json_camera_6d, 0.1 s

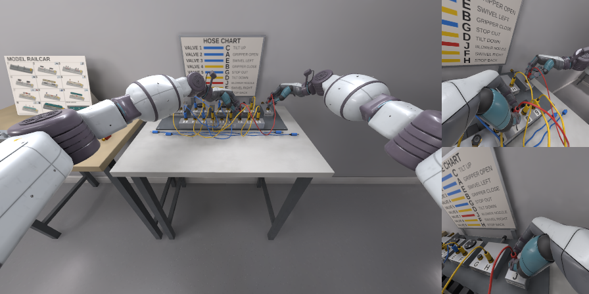R 276 -250 823, -73 56 40, -10 -66 75, 0, tips 23 45 153, 26 71 154, 8 56 79. L 89 -178 731, 68 70 20, -37 56 -74, 0, tips 19 -45 152, 26 -71 154, 9 -55 78. Base. Head 0 40. Camera 1273, 0 -77 -64
{"right": {"position": [0.276, -0.250, 0.823], "rotation": [-0.681, -0.504, -0.532, -0.095, -0.659, 0.746], "gripper": 0.000, "thumb": [0.023, 0.045, 0.153], "index": [0.026, 0.071, 0.154], "middle": [0.008, 0.056, 0.079]}, "left": {"position": [0.089, -0.178, 0.731], "rotation": [0.630, -0.432, -0.645, -0.370, 0.564, -0.738], "gripper": 0.000, "thumb": [0.019, -0.045, 0.152], "index": [0.026, -0.071, 0.154], "middle": [0.009, -0.055, 0.078]}, "base": [0.000, 0.000, 0.000], "head": [-0.001, 0.698]}

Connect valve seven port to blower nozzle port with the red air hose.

{"right": {"position": [0.276, -0.247, 0.826], "rotation": [-0.681, -0.504, -0.531, -0.095, -0.658, 0.747], "gripper": 0.001, "thumb": [0.030, 0.066, 0.145], "index": [0.028, 0.051, 0.147], "middle": [0.008, 0.055, 0.080]}, "left": {"position": [0.089, -0.175, 0.734], "rotation": [0.629, -0.432, -0.646, -0.371, 0.564, -0.738], "gripper": 0.000, "thumb": [0.024, -0.065, 0.144], "index": [0.028, -0.050, 0.146], "middle": [0.009, -0.055, 0.078]}, "base": [0.000, 0.000, 0.000], "head": [-0.001, 0.698]}
